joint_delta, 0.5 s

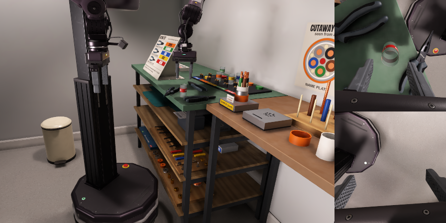R joints 55 82 -99 133 -59 -32 102, 231 -281 980, 0 0 -100, 51 -86 0, 110. L joints 79 37 -116 109 -61 -19 87, 361 140 955, 0 0 -100, -95 -31 0, 52. Torso joints 928. Base. Camera 834 -876 1187, -45 82 -35, 87 49 2

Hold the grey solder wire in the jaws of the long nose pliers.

L500499500499500500500500 B500499512
